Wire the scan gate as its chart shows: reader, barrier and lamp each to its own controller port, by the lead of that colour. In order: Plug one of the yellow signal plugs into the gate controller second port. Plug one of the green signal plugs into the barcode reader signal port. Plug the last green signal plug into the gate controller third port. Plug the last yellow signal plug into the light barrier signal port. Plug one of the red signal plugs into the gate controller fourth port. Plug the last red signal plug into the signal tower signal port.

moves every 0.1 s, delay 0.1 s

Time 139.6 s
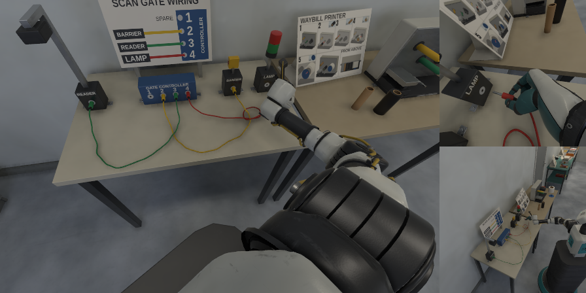C554 R567640419471570565596521520003t517533624i516558625m507545563r490543556l478542551e584598306 E460552

Rt499507498i501493498
hold
Rt499508498m500500501
hold
hold
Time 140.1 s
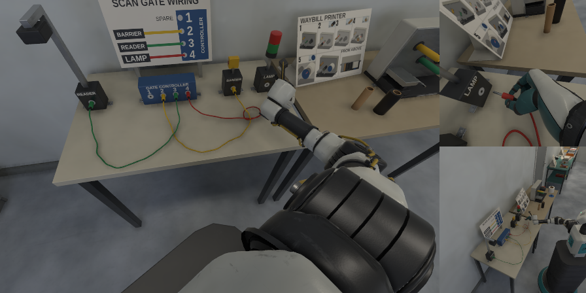C554 R567640419471570565596521519004t517533624i516559626m507545563r490543556l478542551e584598306 E460552

R498498506496498499500
R497498512493496498500
R496498516491495498500
R496499515492495498500
R497499512495497499500
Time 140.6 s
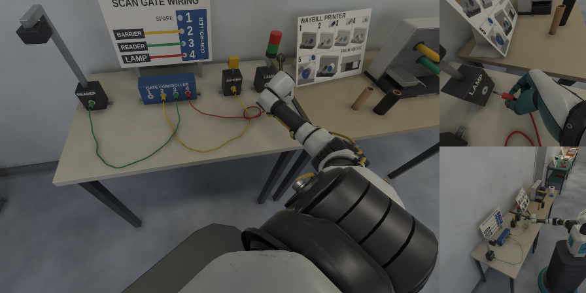C554 R566640425469577555595521523004t517533624i516559626m507545563r490543556l478542551e575600312 E460552

R498499509498499499500
R498497507
R497497507
R498497508
R498498508
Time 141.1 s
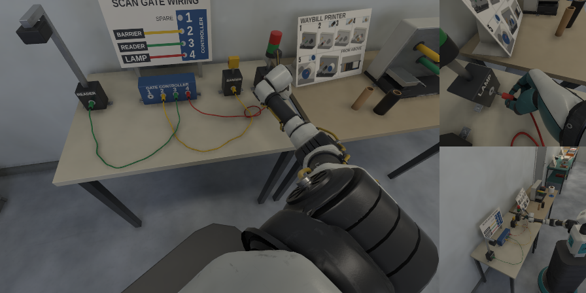C554 R565641429469579553595521524004t517533624i516559626m507545563r490543556l478542551e567601316 E460552

R498498505
hold
hold
hold
R500498498
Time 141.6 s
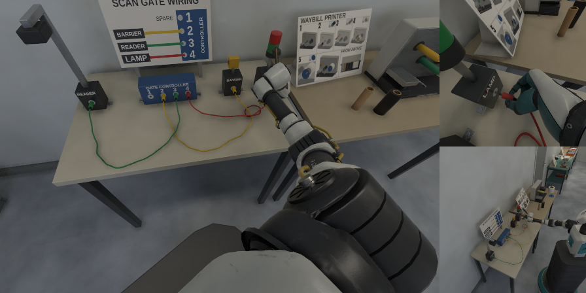C554 R565641431470579554595521524004t517533624i516559626m507545563r490543556l478542551e565601318 E460552

hold
hold
hold
hold
hold
hold
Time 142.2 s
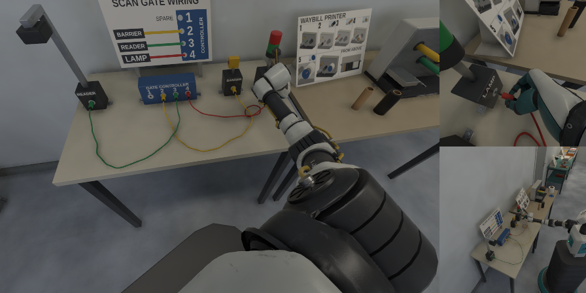C554 R565641431470579554595521524004t517533624i516559626m507545563r490543556l478542551e565601318 E460552

hold
hold
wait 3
R499497501t498512496i502487495r500499501l501499501
R498497503t499517495i503483494r500500501
R497497506t499517494
